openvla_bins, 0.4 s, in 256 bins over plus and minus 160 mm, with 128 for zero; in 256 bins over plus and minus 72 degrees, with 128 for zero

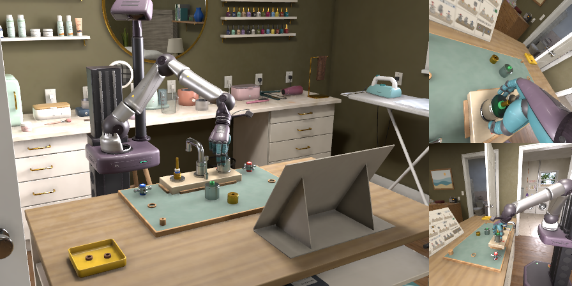R 35 65 1824, -1 96 28, -21 27 -94, 63, tips 15 7 124, 23 85 126, 6 85 125, -10 41 63, -22 39 56. Base. Camera 674, 1 -96 -28

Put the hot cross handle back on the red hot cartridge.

152 76 133 128 128 128 143 128 132 128 128 126 128 128 123 128 128 127 130 129 128 130 128 128 128
